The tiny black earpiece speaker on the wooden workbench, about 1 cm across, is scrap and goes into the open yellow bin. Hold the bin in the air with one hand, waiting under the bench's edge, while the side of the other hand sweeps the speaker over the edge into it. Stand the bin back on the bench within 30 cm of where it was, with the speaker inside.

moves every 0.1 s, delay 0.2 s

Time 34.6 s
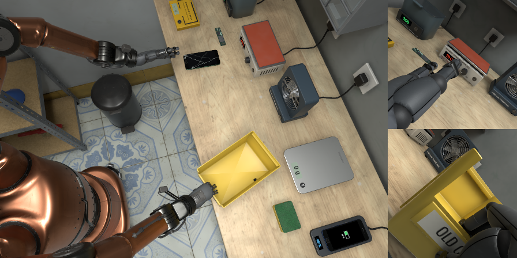C573 R514745274532593521579462548001t511528603i517542605m504543605r489544603e441652224 L480712373579521443449471419040t558427572i529377578m505371585r481376578e378645360

Rt501493501i500513500m500512500r501511499
Rt501499501i501506501
Rm499501501
hold
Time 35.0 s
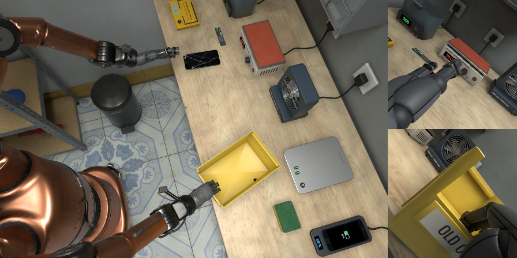C573 R513746274532593521579462548027t512518604i517558604m504557605r489558602e441652224 L480712373579521443449471419040t558427572i529377578m505371585r481376578e378645360

R500495500t501491500i500509500m499510500r500510500
R500488500
R499478499r500508500
R498467499m500503500
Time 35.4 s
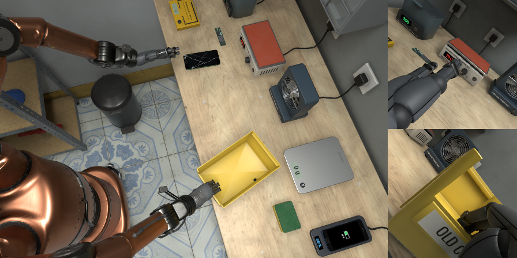C573 R514745274532593521579462548033t512517604i518562606m503562605r490563602e440652224 L480712373579521443449471419040t558427572i529377578m505371585r481376578e378645360

R491463496t500491500i500509500m500509500r500509500
R478466491t500480499i500520499m500520500r500520500
R469471487t500480499m500521500r500521500
R465475486i500512499
